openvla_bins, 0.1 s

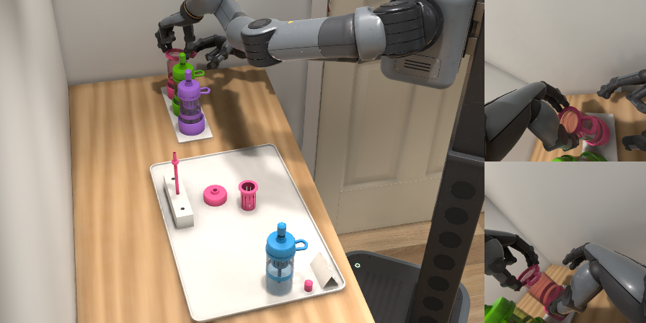R -117 -301 2060, -77 57 -29, -60 -51 62, 76, tips 17 1 124, 28 93 125, 6 93 125, -13 40 67. L -185 -313 1987, -9 83 55, 81 38 -45, 54, tips 16 -10 123, 27 -80 125, 6 -81 124, -13 -42 57. Camera 1183, 0 -77 -64

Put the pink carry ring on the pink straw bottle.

128 128 128 128 128 128 203 128 128 128 128 128 128 128 128 128 128 128 128 128 129 129 135 132 124 105 128 128 128 128 128 128 128 128 128 128 128 128
